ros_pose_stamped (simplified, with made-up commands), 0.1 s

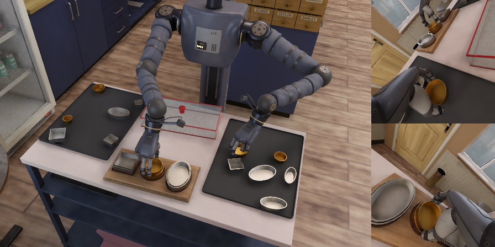R 753 -24 61, 0 0 -100, 100 1 0, 77, tips 15 0 124, 24 92 125, 6 92 125, -10 43 56, -22 42 51. L 523 274 32, 0 1 -100, -87 50 0, 68, tips 15 -5 124, 24 -89 126, 7 -88 125, -10 -40 66, -21 -39 60. Base. Camera 1499 353 1039, -70 -23 -68, -33 94 2
right_pose: {position: {x: 0.7525, y: -0.0237, z: 0.0606}, orientation: {x: 0.704, y: 0.710, z: 0.000, w: 0.002}}
right_gripper: {position: 0.0770}
right_thumb: {thumb_x: 0.0147, thumb_y: 0.0003, thumb_z: 0.1242}
right_index: {index_x: 0.0240, index_y: 0.0922, index_z: 0.1251}
right_middle: {middle_x: 0.0063, middle_y: 0.0924, middle_z: 0.1254}
right_ring: {ring_x: -0.0103, ring_y: 0.0431, ring_z: 0.0559}
right_little: {little_x: -0.0219, little_y: 0.0415, little_z: 0.0507}
left_pose: {position: {x: 0.5233, y: 0.2742, z: 0.0322}, orientation: {x: -0.502, y: 0.865, z: 0.003, w: 0.001}}
left_gripper: {position: 0.0680}
left_thumb: {thumb_x: 0.0149, thumb_y: -0.0053, thumb_z: 0.1244}
left_index: {index_x: 0.0239, index_y: -0.0891, index_z: 0.1256}
left_middle: {middle_x: 0.0066, middle_y: -0.0876, middle_z: 0.1254}
left_ring: {ring_x: -0.0101, ring_y: -0.0401, ring_z: 0.0661}
left_little: {little_x: -0.0214, little_y: -0.0392, little_z: 0.0599}
base: {forward: 0.0000, left: 0.0000, turn_left: 0.000}

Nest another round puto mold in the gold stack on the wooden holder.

right_pose: {position: {x: 0.7523, y: -0.0235, z: 0.0612}, orientation: {x: 0.704, y: 0.710, z: 0.000, w: 0.002}}
right_gripper: {position: 0.0854}
right_thumb: {thumb_x: 0.0147, thumb_y: -0.0043, thumb_z: 0.1242}
right_index: {index_x: 0.0240, index_y: 0.0979, index_z: 0.1251}
right_middle: {middle_x: 0.0063, middle_y: 0.0975, middle_z: 0.1254}
right_ring: {ring_x: -0.0104, ring_y: 0.0422, ring_z: 0.0574}
right_little: {little_x: -0.0217, little_y: 0.0410, little_z: 0.0527}
left_pose: {position: {x: 0.5232, y: 0.2743, z: 0.0325}, orientation: {x: -0.502, y: 0.865, z: 0.003, w: 0.001}}
left_gripper: {position: 0.0620}
left_thumb: {thumb_x: 0.0149, thumb_y: -0.0067, thumb_z: 0.1244}
left_index: {index_x: 0.0239, index_y: -0.0851, index_z: 0.1257}
left_middle: {middle_x: 0.0060, middle_y: -0.0852, middle_z: 0.1254}
left_ring: {ring_x: -0.0101, ring_y: -0.0402, ring_z: 0.0668}
left_little: {little_x: -0.0212, little_y: -0.0393, little_z: 0.0603}
